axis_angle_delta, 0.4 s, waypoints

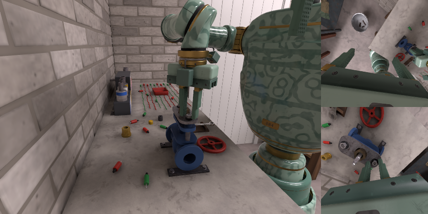R 513 -26 171, 0 0 -100, -42 91 0, 23. L 513 231 356, 0 0 -100, 0 -100 0, 110. Base. Camera 771 288 334, -45 -82 -35, -88 48 0

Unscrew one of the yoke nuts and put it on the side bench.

right position: 0.0 0.0 -0.1; rotation: 0.00 0.00 -1.00 55.4
left position: 0.0 0.0 0.0
base: 0.0 0.0 0.0
